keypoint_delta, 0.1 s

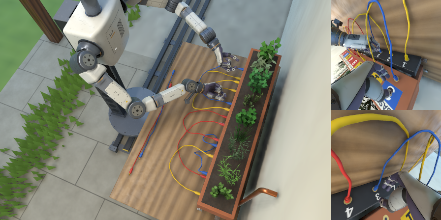R 190 1351 699, 86 14 -49, 29 65 70, 26, tips 15 26 124, 24 68 125, 6 67 125, -10 41 65, -21 39 60. L 263 1253 859, 95 16 -28, 32 -55 77, 26, tips 15 -26 124, 24 -68 125, 6 -67 125, -10 -40 66, -21 -39 59. Base. Camera 1422, -9 90 42, 99 10 0

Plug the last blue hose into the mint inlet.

R500500500t500500500i500500500m500500500r500500499l500500500 L500500500502497504499502497t500505501i499494502m500504498r500500500l501500500 B500500500
